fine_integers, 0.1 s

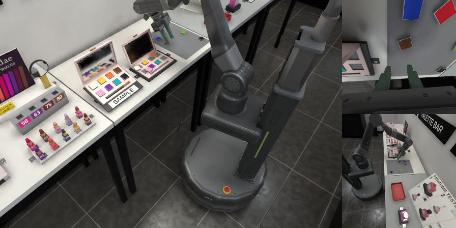R 485 -150 920, -51 -4 -86, -4 -100 7, 34. Camera -49 921 1708, 28 -58 -77, -89 -45 1
48527,-14969,92048,29767,-889,-8177,3398

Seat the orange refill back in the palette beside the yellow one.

46083,-12383,92197,30041,-2973,-6894,3398
